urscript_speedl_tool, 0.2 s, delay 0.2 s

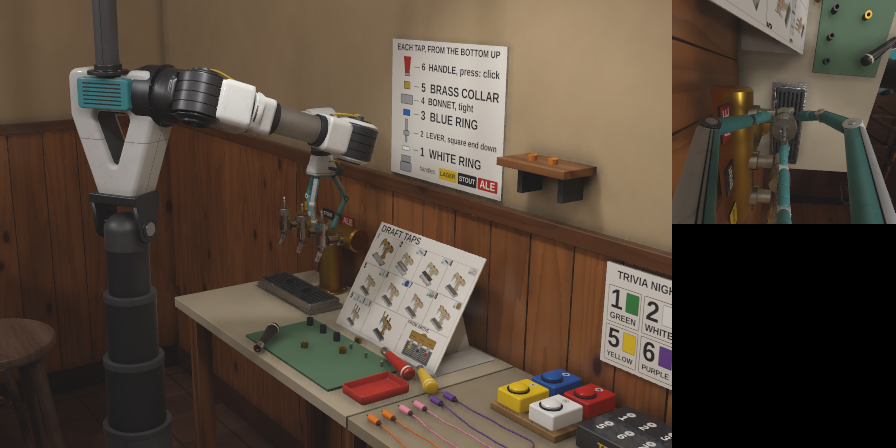R -41 645 2454, 0 100 0, -99 0 -13, 47, tips 0 -30 200, 26 15 199, -26 15 200. Base. Camera 882, 0 25 97, 100 0 0

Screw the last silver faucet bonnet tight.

speedl(in_tool([0.004, -0.002, -0.004, -0.01, 0.01, -1.93]), a=5)
rq_move(191)
set_thumb([0.000, 0.015, 0.000])
set_index([-0.011, -0.004, 0.000])
set_middle([0.015, -0.004, 0.000])
set_base([0.000, 0.000, 0.00])
